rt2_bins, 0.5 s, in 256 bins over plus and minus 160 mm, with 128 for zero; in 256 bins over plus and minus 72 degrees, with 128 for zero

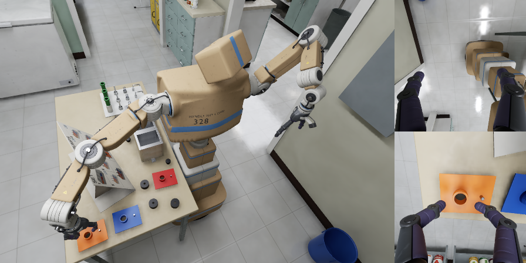R 303 -679 66, 0 0 -100, -5 100 0, 51, tips 0 -34 146, 0 34 147. L 286 330 343, 0 0 -100, 0 -100 0, 126, tips 0 75 146, 0 -74 147. Base. Camera 665 -416 1093, -54 32 -78, 40 91 10

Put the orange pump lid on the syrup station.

0 128 128 122 128 128 128 150 128 128 128 128 128 128 128 128 128 128 128 128 0 128 128 128 128 128 128 128 128 128
